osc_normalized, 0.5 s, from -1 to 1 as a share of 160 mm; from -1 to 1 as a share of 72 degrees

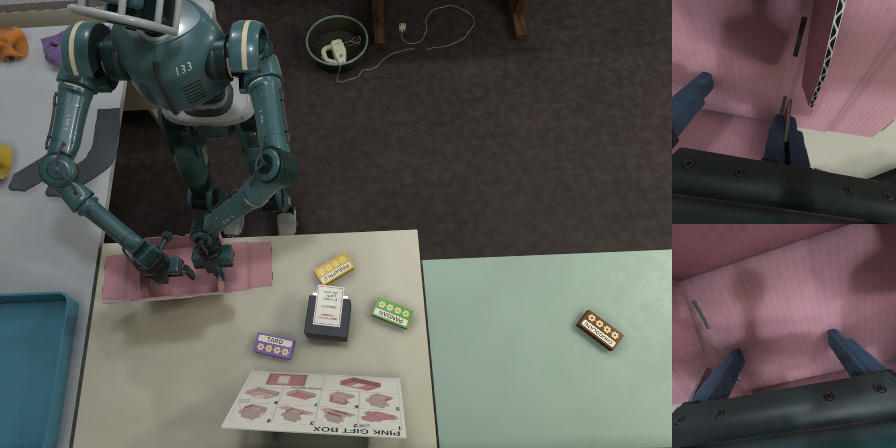R 514 -68 15, 1 0 -100, -7 100 0, 103. L 515 86 40, 33 3 -94, -9 100 0, 2. Base. Camera 917 528 1512, -36 -7 -93, -4 100 -5

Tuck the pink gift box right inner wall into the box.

[0.000, 0.000, 0.000, 0.000, 0.000, 0.000, -0.89, -0.050, -0.009, -0.068, 0.014, -0.093, 0.000, 1.00, 0.002, 0.000, 0.000]
